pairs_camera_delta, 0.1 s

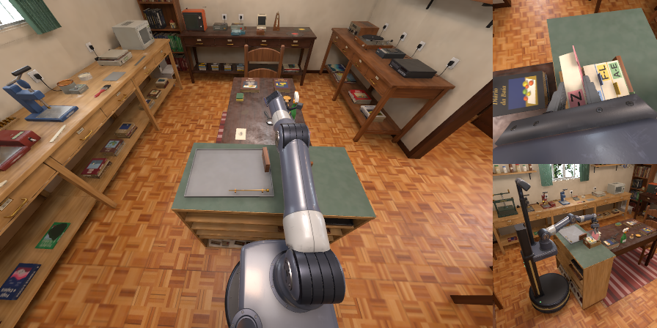R 275 -166 889, 62 61 48, -1 62 -78, 33. Base. Head 1 51. Camera 1598, 0 -62 -78

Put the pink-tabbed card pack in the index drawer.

position x=+0 y=+9 z=+12 rotation rx=+0.0 ry=-0.1 rz=-0.1 grip=-8 | base forward=+0 left=+0 turn_left=+0.0 | head pan=-0.1 tilt=-0.1
